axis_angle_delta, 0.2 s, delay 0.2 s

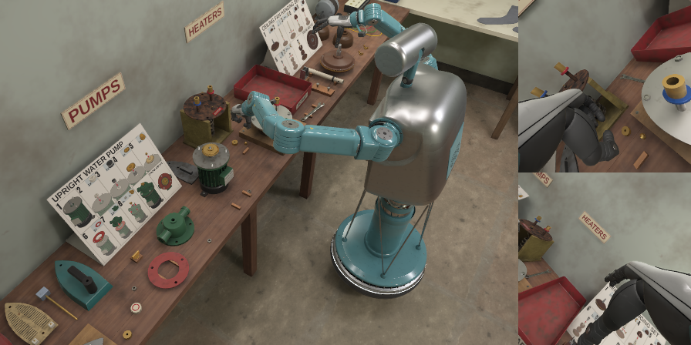R 542 -270 338, 41 9 -91, 89 19 42, 96, tips 15 -12 123, 21 106 124, 4 106 125. L 672 206 129, 2 0 -100, -98 18 -2, 11, tips 17 -29 106, 17 -66 108, 7 -44 75. Base. Camera -118 1330 1347, 36 -57 -74, -85 -53 0

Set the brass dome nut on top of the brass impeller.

right position: 0.0 0.0 0.0
left position: 0.1 -2.0 -8.5; rotation: -0.30 -0.29 0.91 1.4; gripper: 1.1; thumb: 0.0 0.0 0.0; index: 0.0 0.1 0.0; middle: 0.0 0.0 0.0
base: 0.0 0.0 0.0
